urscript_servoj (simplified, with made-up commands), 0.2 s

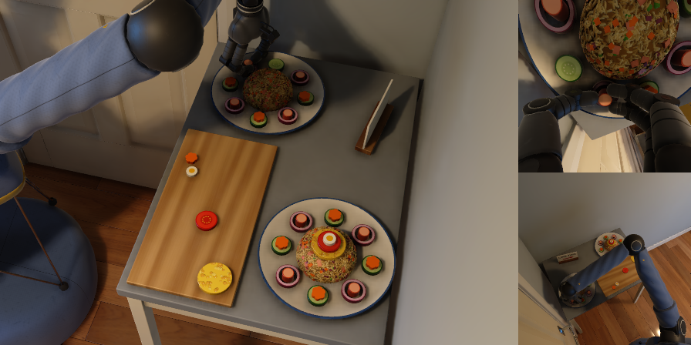R joints -41 144 44 106 -67 33 -40, 744 -296 23, -1 0 -100, -99 -17 1, 13, tips 0 -21 159, 15 12 160, -15 17 160. Torso joints 389. Base. Camera 54 -1270 1181, 36 48 -80, 81 -58 2
servoj([-0.7191, 2.5063, 0.7618, 1.8426, -1.1780, 0.5720, -0.6933])
rq_move(234)
set_thumb([0.000, -0.021, 0.159])
set_index([0.015, 0.012, 0.160])
set_middle([-0.015, 0.017, 0.160])
set_torso([0.389])
set_base([0.000, 0.000, 0.0000])

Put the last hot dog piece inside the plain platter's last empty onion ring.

servoj([-0.7205, 2.5052, 0.7610, 1.8435, -1.1765, 0.5697, -0.6929])
rq_move(238)
set_thumb([0.000, -0.020, 0.159])
set_index([0.015, 0.011, 0.160])
set_middle([-0.015, 0.015, 0.159])
set_base([0.000, 0.000, 0.0001])
